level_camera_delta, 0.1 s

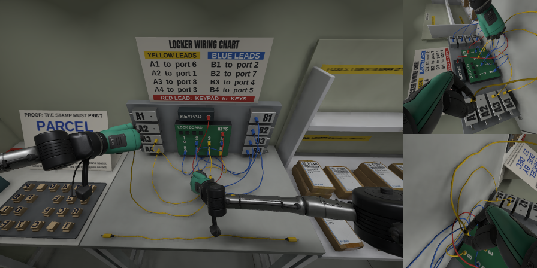R 29 547 375, 42 55 72, -90 31 30, 1, tips 13 34 125, 16 57 127, 7 44 68, -10 41 61, -22 40 55. L -221 350 388, -20 61 77, -97 1 -26, 2, tips 13 -33 125, 16 -56 127, 7 -43 69, -10 -41 61, -21 -40 55. Base. Head 0 36. Camera 609, 0 63 78, 100 0 0

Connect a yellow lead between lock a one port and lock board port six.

R481502526497485497499t501507498i501493498m500500501r500500500l500500500 L503498525500514500498t501493498i501508498m500500500r500500500l500500500 B500500500 E501500
